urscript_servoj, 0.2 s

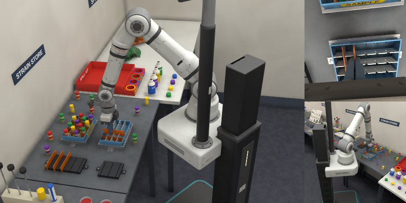R joints -46 37 122 -1 20 11, 366 317 62, 1 0 -100, 59 -81 1, 1. Torso joints 532. Base. Camera -846 1051 1190, 63 -52 -57, -66 -75 -4
servoj([-0.8077, 0.6504, 2.1290, -0.0192, 0.3540, 0.1944])
rq_move(253)
set_torso([0.532])
set_base([0.000, 0.000, 0.0000])

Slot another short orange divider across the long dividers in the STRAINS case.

servoj([-0.8079, 0.6648, 2.1279, -0.0200, 0.3399, 0.1952])
rq_move(255)
set_base([0.000, 0.000, 0.0001])
